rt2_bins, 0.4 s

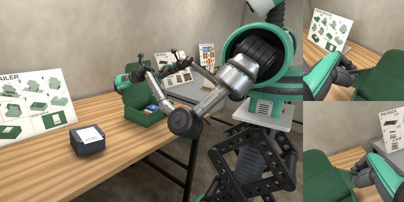R 618 -155 980, 48 54 -69, 74 -67 0, 0, tips 15 38 123, 21 49 125, 3 50 124, -12 52 122, -28 88 110. L 624 159 979, 48 -53 -70, -75 -67 0, 0, tips 15 -38 123, 21 -48 125, 5 -51 125, -13 -54 122, -27 -49 109. Base. Camera -82 905 1308, 53 -77 -36, -81 -59 6

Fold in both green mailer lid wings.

0 114 140 128 129 129 81 255 128 128 128 128 128 128 128 129 130 128 128 128 128 128 128 114 116 129 127 128 176 255 128 128 128 128 128 128 128 128 128 128 129 128 128 128 128 128 128 128
